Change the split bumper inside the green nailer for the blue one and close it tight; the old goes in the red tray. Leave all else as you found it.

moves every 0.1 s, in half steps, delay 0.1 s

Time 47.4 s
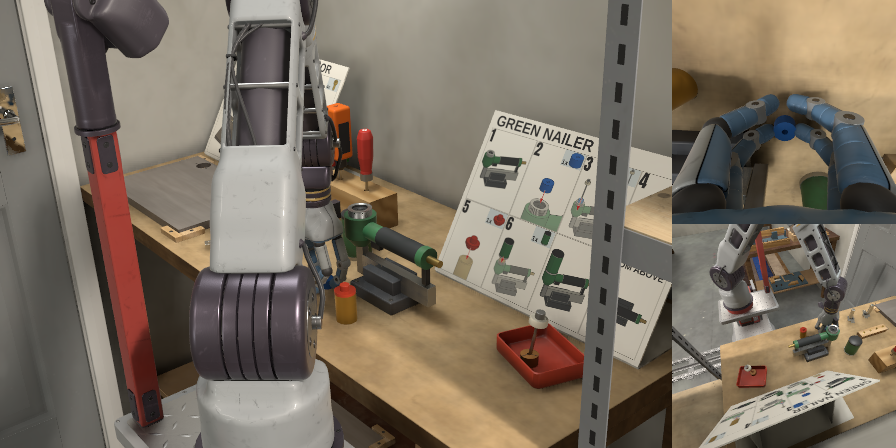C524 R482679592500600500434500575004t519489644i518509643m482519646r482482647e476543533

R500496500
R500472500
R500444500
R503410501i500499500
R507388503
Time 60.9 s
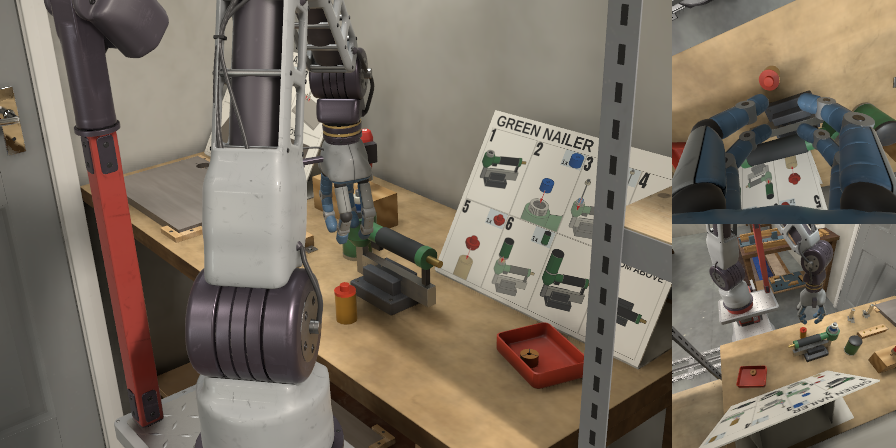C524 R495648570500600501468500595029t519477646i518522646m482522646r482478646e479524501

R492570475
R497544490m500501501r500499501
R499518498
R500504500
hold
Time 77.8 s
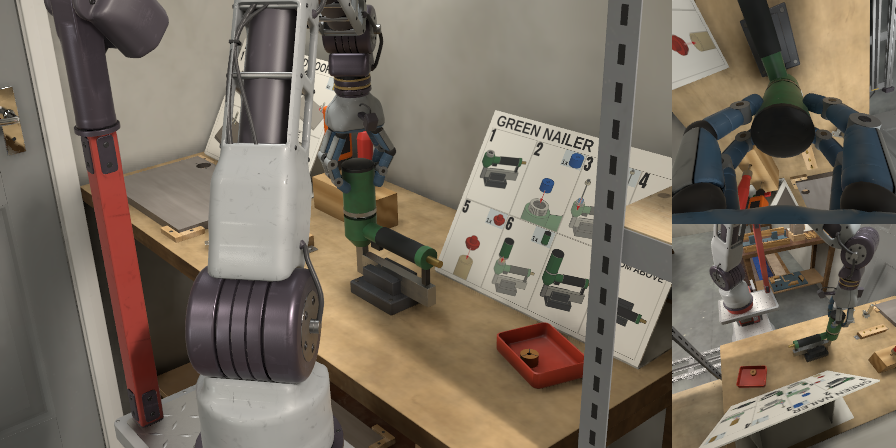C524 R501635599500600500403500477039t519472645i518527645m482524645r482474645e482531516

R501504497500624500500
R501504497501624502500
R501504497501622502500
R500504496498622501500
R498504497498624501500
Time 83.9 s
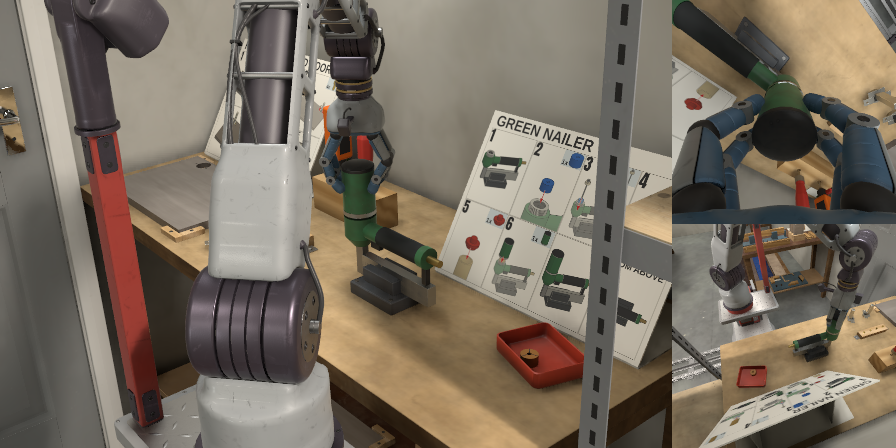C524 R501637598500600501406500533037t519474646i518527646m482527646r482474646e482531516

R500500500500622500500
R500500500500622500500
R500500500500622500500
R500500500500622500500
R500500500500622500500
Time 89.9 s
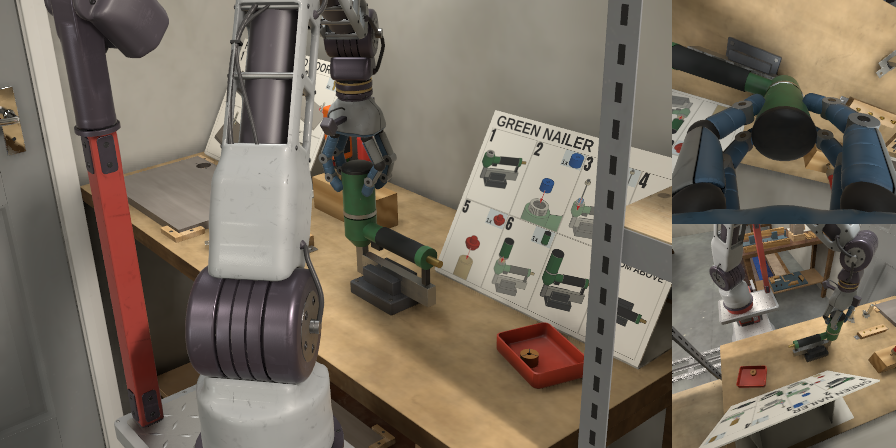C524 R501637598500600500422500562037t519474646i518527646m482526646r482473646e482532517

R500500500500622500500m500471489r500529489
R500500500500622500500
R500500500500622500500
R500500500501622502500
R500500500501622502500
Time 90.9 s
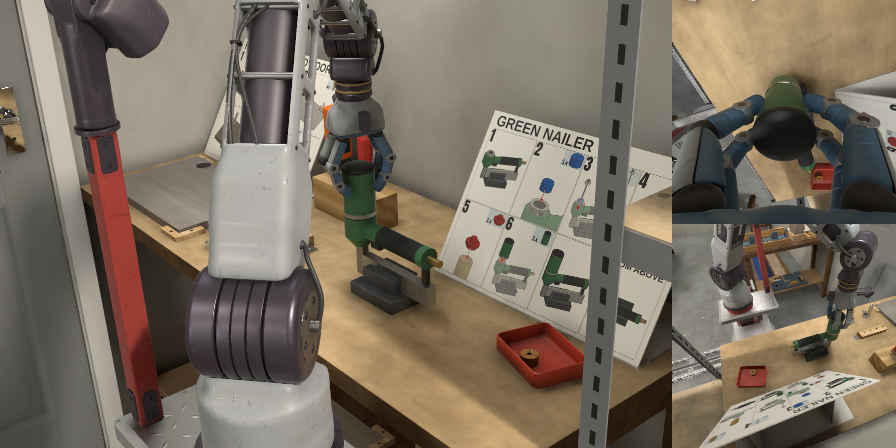C524 R501637598500600500597500523037t519474646i518527646m482526646r482473646e482532517

R500500500500622500500t500515495i500476492m500477492r500523492
R500500500500622500500t500505499i500492498m500492498r500508498
R500500500500614500500t500499500i500500501m500500501r500500501
R500500500500572500500i500501500m500501500r500499500
R500500500500528500500
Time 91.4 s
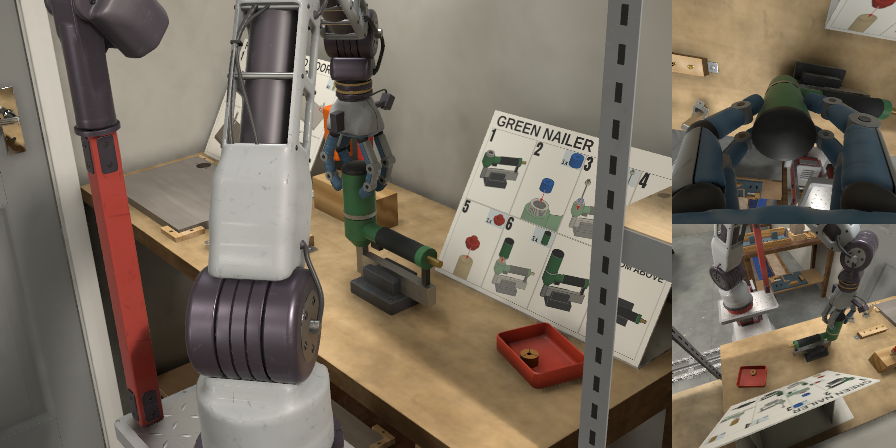C524 R501637598500600499568500427040t519472646i518528647m482528647r482472646e482532517

Rt500500499i500500499m500500499r500500499
Rt500498500i500502500m500502500r500498500
Rt500494500i500506500m500506500r500495500
Rt500494500i500506500m500507500r500494500
Rt500496500i500504500m500505500r500496500
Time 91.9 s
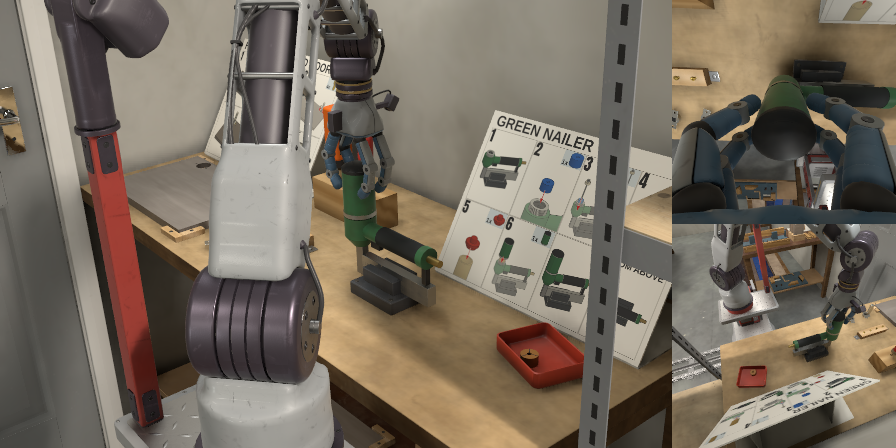C524 R501637598500600499564500423048t519468646i518532646m482532646r482468646e482532517

R500500500502492499500m500502500
R500500500502450499500
R500500500500406500500
R500500500500384500500
R500500500500380500500
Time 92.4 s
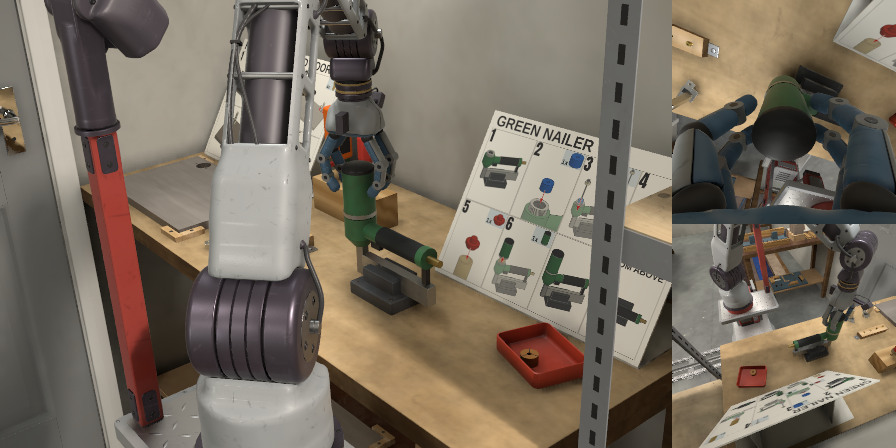C524 R501637598500600500591500460053t519465646i518535646m482535646r482466646e482532517

R500500500500378500500
R501500502500378500500
R500500500500378500500
R502500499500378500500
R500500500500378500500
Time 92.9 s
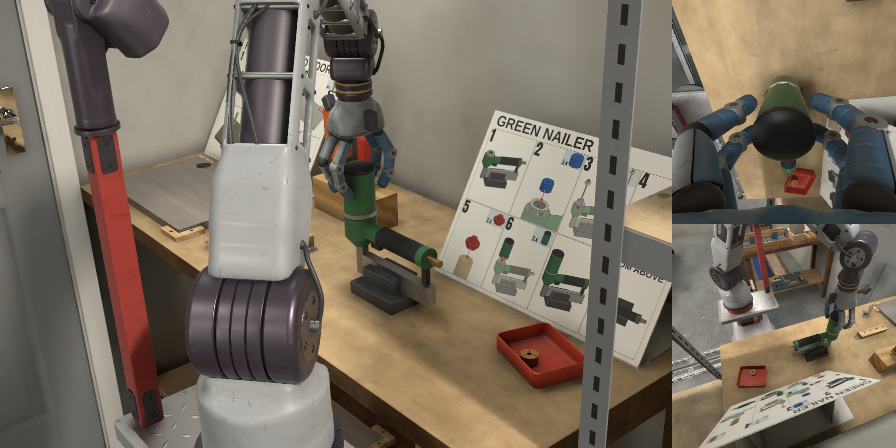C524 R501637598500600500576500565053t519465646i518535646m482535646r482466646e482532517

R500500500500378500500
R500500500500378500500
R500500500500380500500
R500500500500380500500
R500500500500378500500
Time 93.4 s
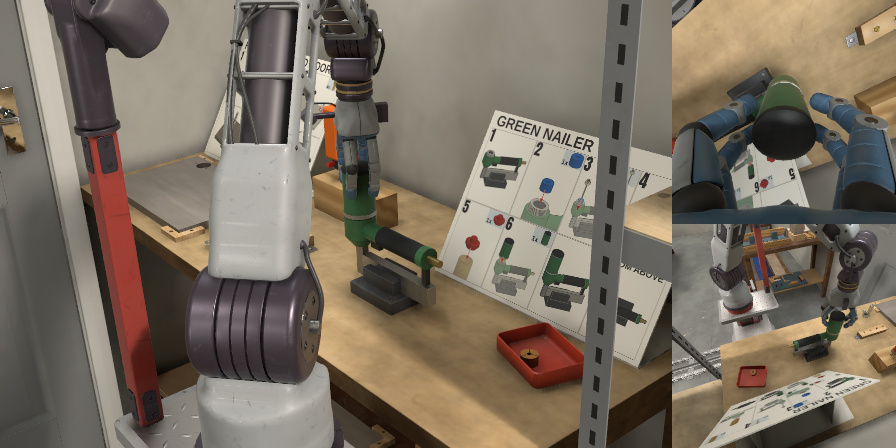C524 R501637598500600500475500597053t519465646i518535646m482535646r482466646e482532517

R500500500500378500500
R500500500500378500500
R500500500500378500500
R500500500500378500500
R500500500502378499500
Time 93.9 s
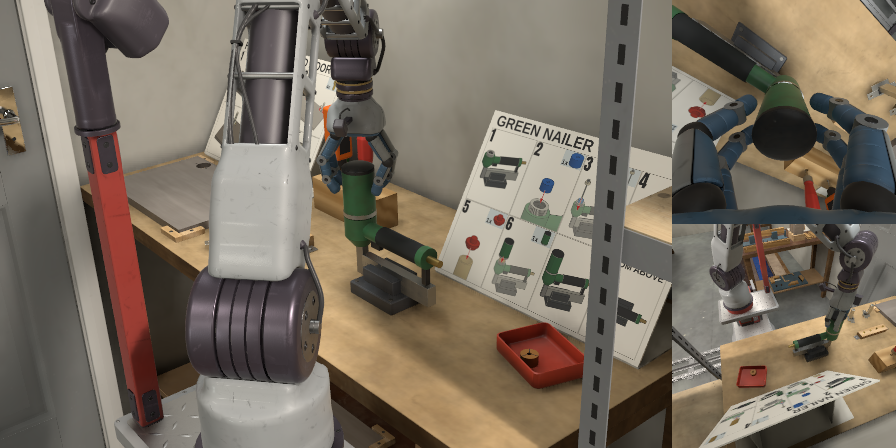C524 R501637598500600500402500520053t519465646i518535646m482535646r482466646e482532517

R500500500502380499500
R500500500500380500500
R500502500500386500500t500501500i500499500m500499500r500501500
R500500500500426500500t500504500i500495500m500495500r500505500
Rt500508500i500492500m500492500r500508500
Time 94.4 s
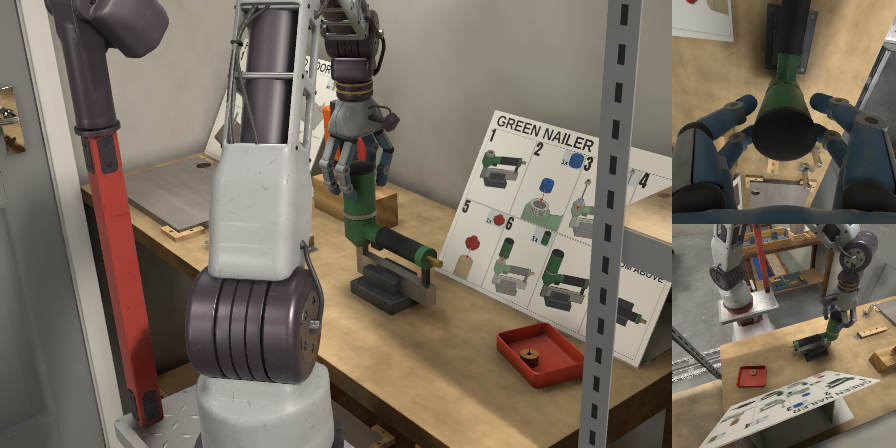C524 R501637598499600500434500424053t519466646i518534646m482535646r482466646e483532517

Rt500506500i500495500m500495500r500504500
Ri500495500m500496500r500504500
R500500500500500500500t500504500i500493499m500493499r500507499
Rt500515496i500477493m500477493r500523493
R500500500500508500500t500525491i500464485m500464485r500536485
R500500500500544500500t500527489i500461482m500461482r500539482
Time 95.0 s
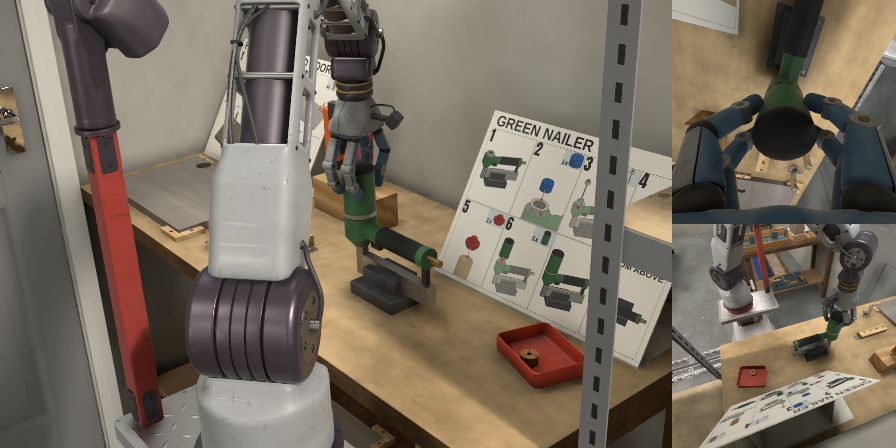C524 R501637598499600500438500422039t519473646i518527646m482528646r482473646e482532517

R500500500500584500500
R500500500500604500500r500537483
R500500500500608500500
R500500500500610500500
R500500500500610500500
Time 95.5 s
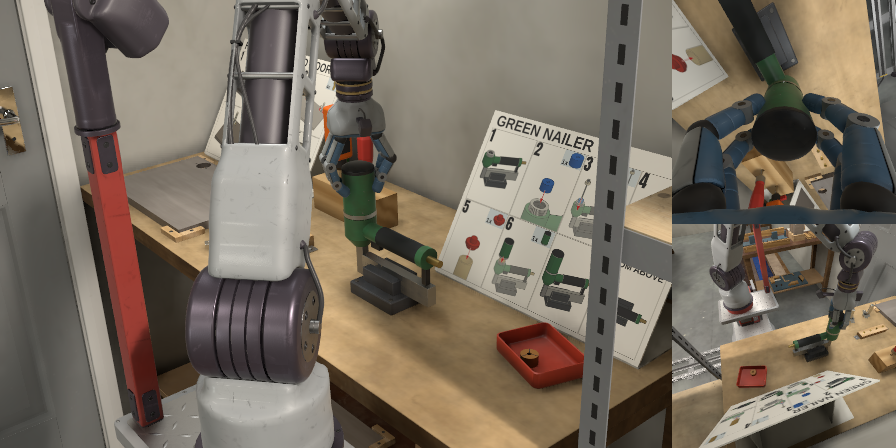C524 R501637598500600500400500490036t520474645i518526646m482527646r482474646e482532517

R500500500500608500500
R500500500500608500500
R500500500498608501500
R500500500498610501500
R500500500500610500500
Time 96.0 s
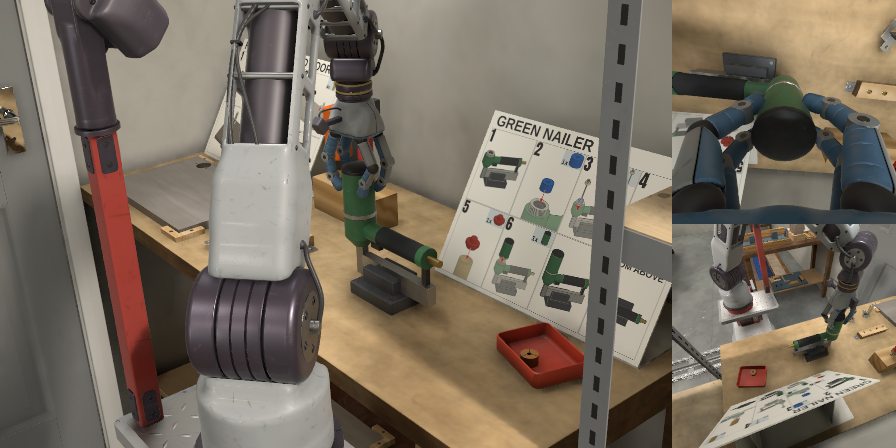C524 R501637598500600500438500579036t520474645i518526646m482526646r482474646e482532517

R500500500500608500500
R500500500500608500500
R500500500500608500500
R500500500500608500500
R500500500500610500500
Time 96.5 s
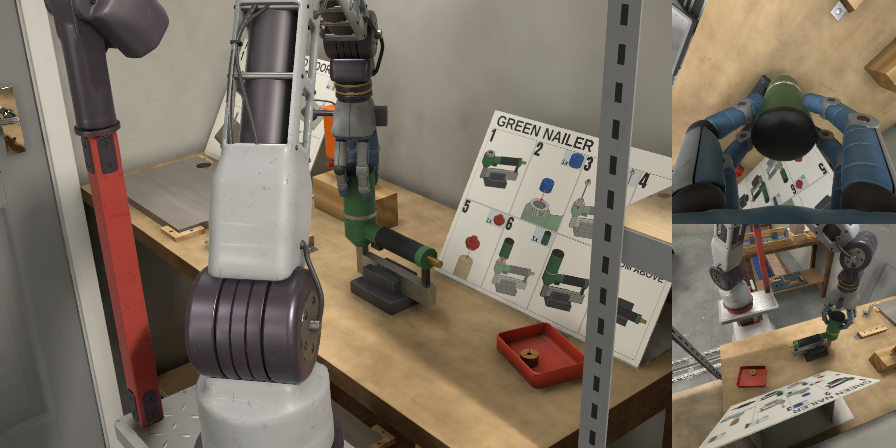C524 R501637598500600500533500595036t520474645i518526646m482526646r482474646e482532517

R500500500500610500500
R500500500500604500500
R500500500500580500500
R500500500500554500500
R500500500500542500500
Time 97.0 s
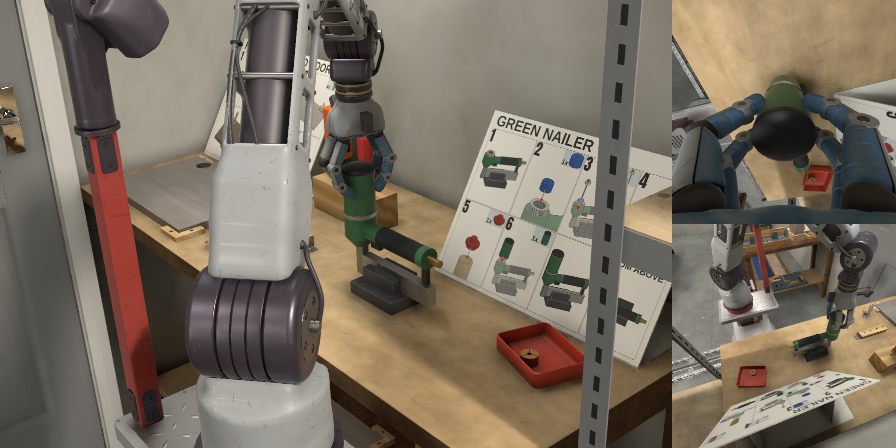C524 R501638598500600500593500537036t520474645i518526646m482526646r482474646e482532517

R500500500500540500500
R500500500500540500500
R500500500500540500500
R500500500500540500500
R500500500500540500500t498525490i501463483m501463484r501537483
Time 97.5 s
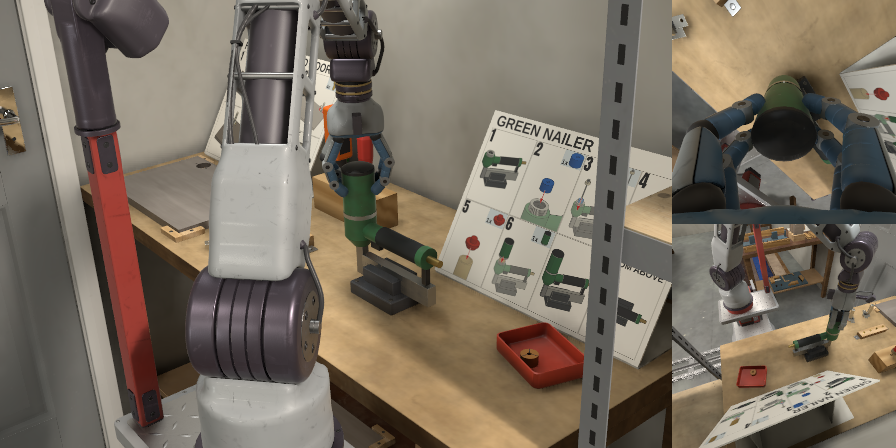C524 R501638598500600499600500501036t520474645i518526646m482526646r482474646e482532517

R500500500500540500500i501463483m501463484r501537483
R500500500500538500500i501463483m501463484r501537483
R500500500500530500500i501463483m501463484r501537483
R500500500500494500500i501463483m501463484r501537483
Ri501462483m501463484r501537483
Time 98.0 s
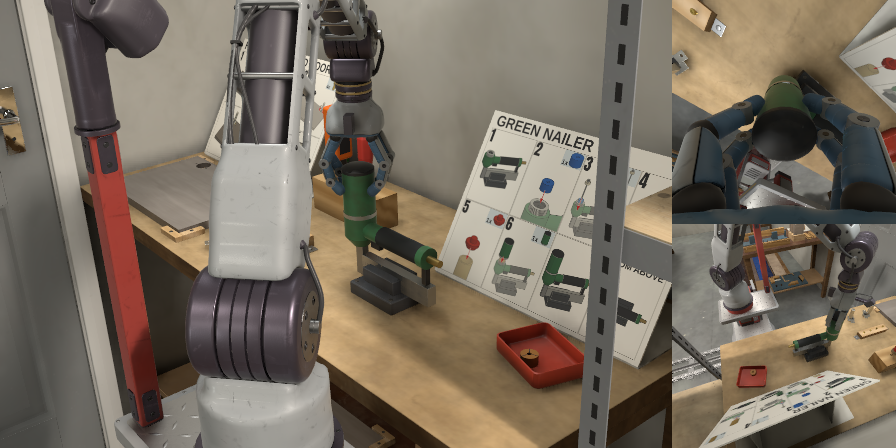C524 R501638598500600499597500476037t518474646i518527646m482526646r482474646e482532517

Ri501463483m501464484r501537483
Ri501463483m501464484r501537483
Ri501463483m501464484r501537483
Rt499518494i501472490m501474491r501527490
Rt500505499i500491498m500492498r500509498
Rt500499500i500500501m500500501r500500501
Ri500501500m500501500r500499500
hold
Rt500500499i500500499m500500499r500500499
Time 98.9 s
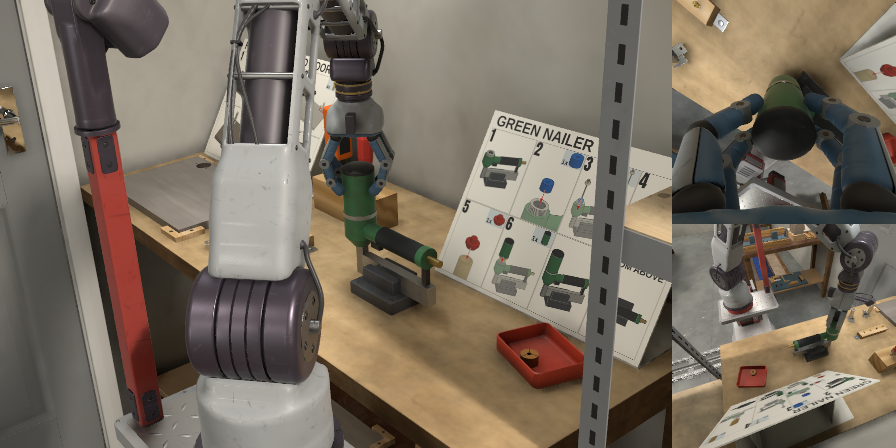C524 R501637598500600499598500481041t519472646i518529647m482528646r482472647e482532517

Rt500497500i500502500m500503500r500498500
Rt499492500i500507500m500508500r500492500
Rt499490501i500509500m500510500r500490500
Rt499493501i500507500m500508500
R500494500t500498500i500503500m500503500r500497500
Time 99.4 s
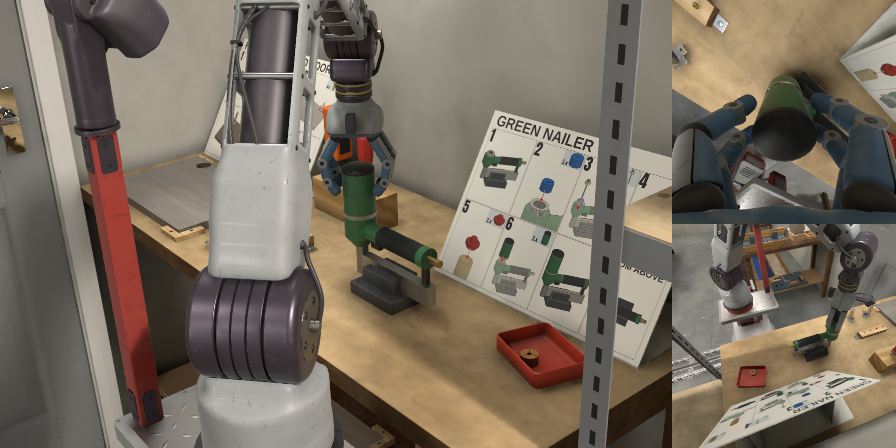C524 R501638598500600499598500481057t519463646i518536646m482536646r482464646e482532517

R500470500t500501500
R499442498i500499500
R498422489
R493416474
R487426443
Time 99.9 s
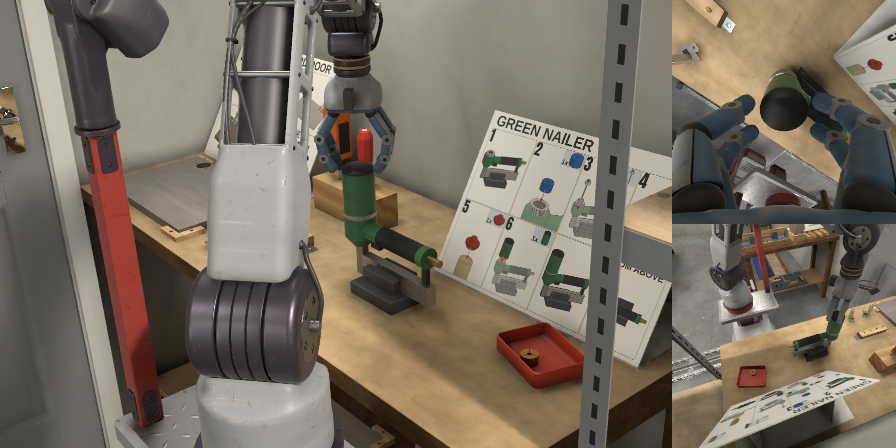C524 R501625597500600500598500481058t519463646i518537646m482537646r482463646e481529513

R481444418
R482466420
R486482438
R492494467
hold
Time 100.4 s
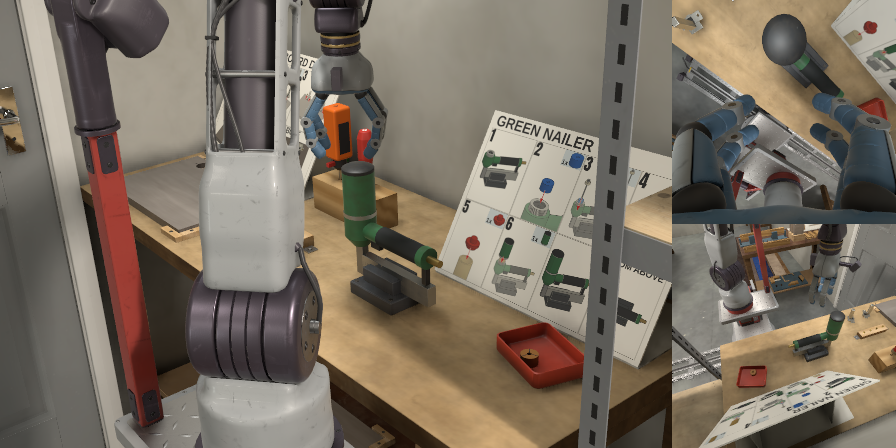C524 R497614579500600500598500481058t519463646i518537646m482537646r482463646e477521494

R500502500
hold
hold
hold
hold
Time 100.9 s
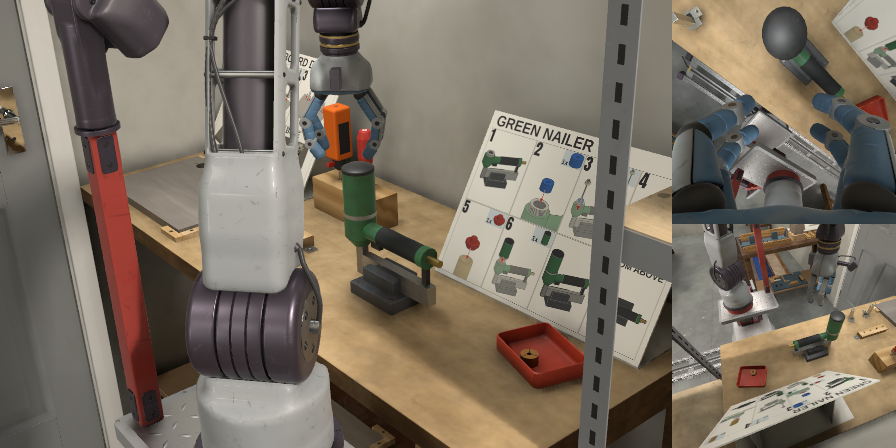C524 R496614579500600499598500481058t519463646i518537646m482537646r482463646e477520492

hold
hold
hold
hold
hold
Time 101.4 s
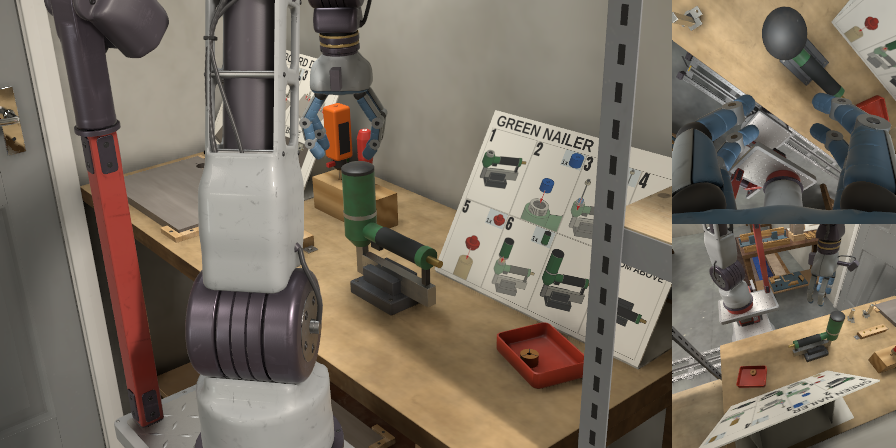C524 R496614579500600499598500481058t519463646i518537646m482537646r482463646e477520492

done
